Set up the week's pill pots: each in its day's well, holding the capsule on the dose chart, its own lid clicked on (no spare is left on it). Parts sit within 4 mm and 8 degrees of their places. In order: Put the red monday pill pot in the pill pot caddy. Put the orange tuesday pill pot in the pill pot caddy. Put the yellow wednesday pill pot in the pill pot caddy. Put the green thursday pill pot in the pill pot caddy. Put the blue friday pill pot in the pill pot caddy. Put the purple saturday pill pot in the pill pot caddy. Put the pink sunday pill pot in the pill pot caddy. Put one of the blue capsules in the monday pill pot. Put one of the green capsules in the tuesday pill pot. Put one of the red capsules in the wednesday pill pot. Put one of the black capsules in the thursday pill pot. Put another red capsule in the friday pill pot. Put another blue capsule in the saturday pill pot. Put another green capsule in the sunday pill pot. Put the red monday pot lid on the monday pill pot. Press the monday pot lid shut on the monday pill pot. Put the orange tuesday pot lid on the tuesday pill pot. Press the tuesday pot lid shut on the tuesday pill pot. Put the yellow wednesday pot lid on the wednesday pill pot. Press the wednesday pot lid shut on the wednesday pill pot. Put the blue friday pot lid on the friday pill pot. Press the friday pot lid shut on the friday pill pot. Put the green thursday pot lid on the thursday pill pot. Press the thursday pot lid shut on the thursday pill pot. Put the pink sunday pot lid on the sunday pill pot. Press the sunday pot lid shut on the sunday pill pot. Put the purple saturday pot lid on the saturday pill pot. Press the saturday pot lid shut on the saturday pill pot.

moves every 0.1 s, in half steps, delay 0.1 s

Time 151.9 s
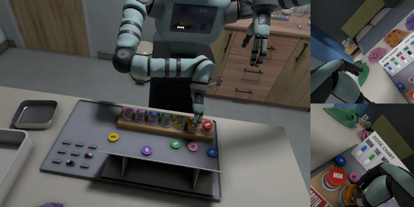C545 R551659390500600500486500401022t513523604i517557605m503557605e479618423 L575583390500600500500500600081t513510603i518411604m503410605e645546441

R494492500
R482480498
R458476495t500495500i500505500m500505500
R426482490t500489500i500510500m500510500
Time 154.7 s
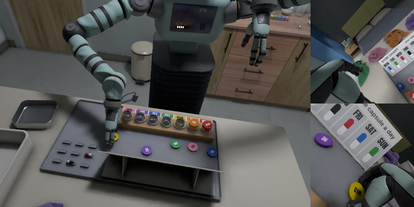C545 R472676378500600500486500401041t513513605i517566605m503566605e427612455 L575583391500600500500500600081t513510603i518411604m503410605e645546441

Rt500504500i500495500m500495500
Rt500499500i500501500m500495500
Rt500501500i500499500m500499500
Rt500507499i500497500m500499499
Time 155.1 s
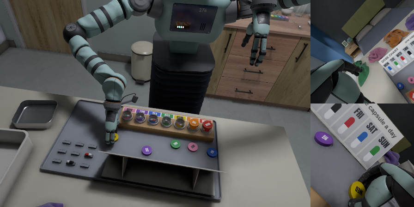C545 R472676378500600500486500401037t513514605i517564605m503563606e427613455 L575583391500600500500500600081t513510603i518411604m503410605e645546441

Rt501512498i500493499m500497499
Rt501513498i500493499
Rt501513498i500492499m500495499
hold
R502490502
R502472502
R510448504
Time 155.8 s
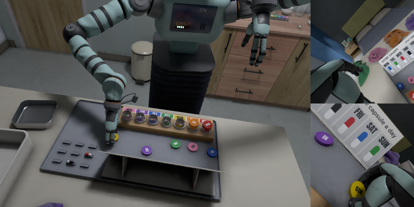C545 R472676378500600500486500401034t513516604i518563605m503563605e427612455 L575583391500600500500500600081t513510603i518411604m503410605e645546441

R522424507e498462486
R542420511
R568434514
R589452518
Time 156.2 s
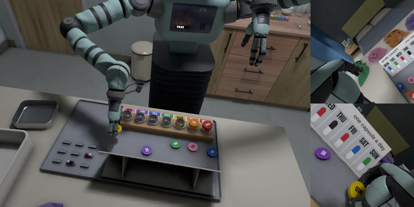C545 R477662379500600500485500401034t513516605i518563605m503562605e426605453 L575583391500600500500500600081t513510603i518411604m503410605e645546441

R599472521
R605488523
R607494523
R607496525
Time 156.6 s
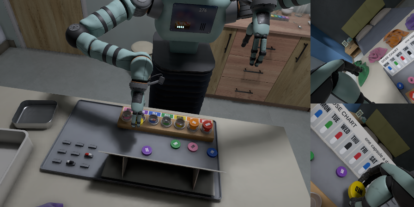C545 R498656384500600500485500401034t513516605i518563605m503562605e435609443 L575583390500600500500500600081t513510603i518411604m503410605e645546441

R605498525
R605500523e583516450
R603500523
R589504522
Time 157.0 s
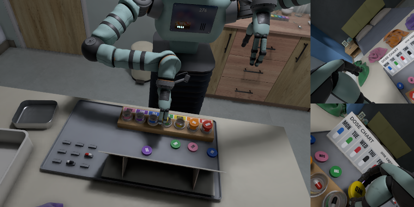C545 R522656388500600500485500401034t513516605i518563605m503562605e453614431 L575583391500600500500500600081t513510603i518411604m503410605e645546441

R564508516
R536508511
R514504506
hold
